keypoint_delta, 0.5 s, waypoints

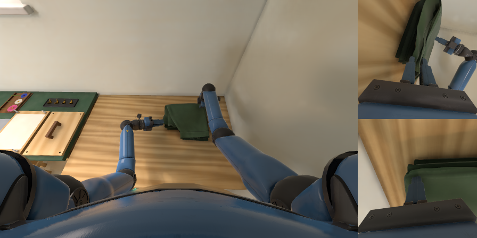R 172 750 594, -2 98 21, 8 21 -97, 0. L -121 745 448, 86 38 34, 35 -92 14, 16. Base. Head 0 57. Camera 1639, 0 84 54, 100 0 0

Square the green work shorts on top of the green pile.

R500503500500501499500501499 L504497472495488523485515514 B499500500
